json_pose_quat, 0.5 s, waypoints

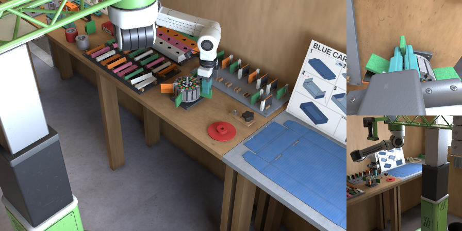R 673 2 69, 0 0 -100, -94 -35 0, 7. Base. Camera -415 -911 1161, 53 54 -65, 70 -71 -1
{"arm": {"position": [0.673, 0.002, 0.069], "rotation": [0.001, -0.821, 0.570, 0.000], "gripper": 0.007}, "base": [0.000, 0.000, 0.000]}

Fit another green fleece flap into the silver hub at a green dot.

{"arm": {"position": [0.673, 0.002, 0.065], "rotation": [0.002, -0.821, 0.571, -0.001], "gripper": 0.018}}
